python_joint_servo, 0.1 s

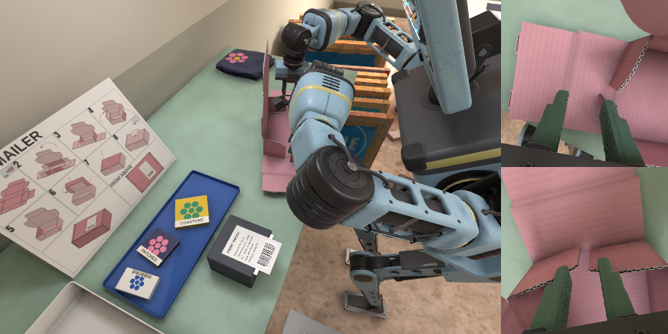R joints 144 50 -99 104 -77 91 -46, 520 -252 79, 1 1 -100, -99 -17 -1, 28. L joints 149 20 -94 110 100 -88 98, 462 40 118, 22 3 -98, 15 -99 0, 32. Torso joints 263. Base. Camera 423 593 641, 19 -63 -75, -96 -27 -2
right.servo_j([2.513, 0.865, -1.731, 1.817, -1.349, 1.586, -0.803])
right.gripper.move(0.028)
left.servo_j([2.607, 0.354, -1.638, 1.926, 1.741, -1.543, 1.710])
left.gripper.move(0.032)
torso.move(0.263)
base.move(0.000, 0.000, 0.000)

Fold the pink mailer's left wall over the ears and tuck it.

right.servo_j([2.489, 0.861, -1.746, 1.810, -1.367, 1.567, -0.809])
right.gripper.move(0.029)
left.servo_j([2.574, 0.520, -1.645, 1.972, 1.816, -1.555, 1.592])
left.gripper.move(0.000)
